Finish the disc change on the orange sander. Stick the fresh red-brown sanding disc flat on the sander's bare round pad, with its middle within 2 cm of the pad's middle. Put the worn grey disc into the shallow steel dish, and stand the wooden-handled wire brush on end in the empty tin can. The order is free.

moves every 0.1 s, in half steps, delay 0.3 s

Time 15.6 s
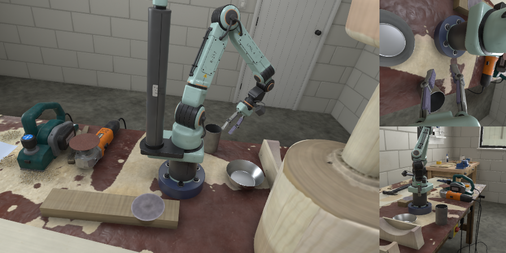C533 R546613424450583476422445471030e525523430

R507504363488514505500
R492504365489514508500
R466508371491514513500
R451510383493514514500
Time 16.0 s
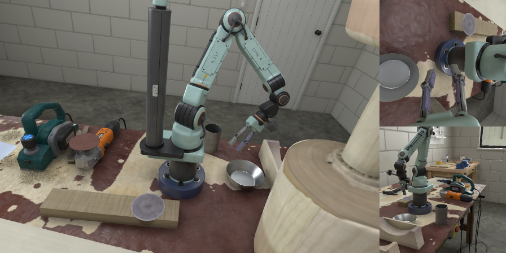C533 R550613401445580475422441481030e530525431

R456508420496510512500
hold
R495502488
R501502498497500501500
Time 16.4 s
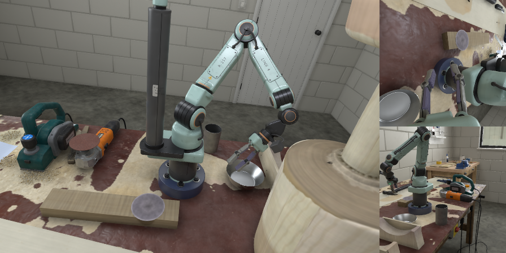C533 R544614380438575477425435491030e543532433

hold
hold
R470506466499504506500
R440510434500510513500
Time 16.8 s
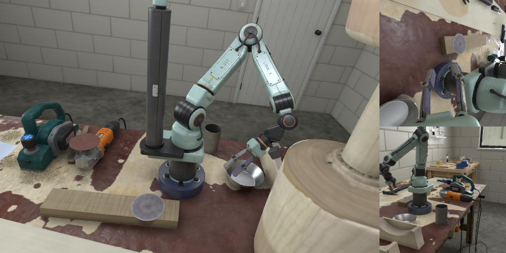C533 R542615377436574478426433492030e547534432

R414514407499516520500
R406516403498518521500
R403522406498518521500
R399530413500518522500
